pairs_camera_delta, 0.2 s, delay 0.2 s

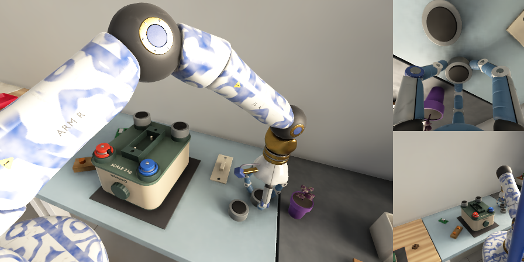R 186 187 574, -4 82 57, 27 -54 80, 49, tips 0 -32 146, 29 16 146, -28 16 146. Base. Camera 495, 5 -82 -57

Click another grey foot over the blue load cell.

position x=+0 y=-7 z=-5 rotation rx=+0.0 ry=+0.2 rz=+0.1 grip=-18 thumb thumb_x=+0 thumb_y=+24 thumb_z=-10 index index_x=-31 index_y=-17 index_z=-16 middle middle_x=+31 middle_y=-18 middle_z=-16
